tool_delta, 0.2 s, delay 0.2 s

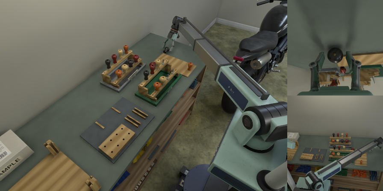R 197 841 1323, -34 87 -37, 74 0 -67, 63. Base. Camera 1732, -1 74 68, 100 1 0

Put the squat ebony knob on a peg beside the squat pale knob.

R502500503500500500460 B500500500
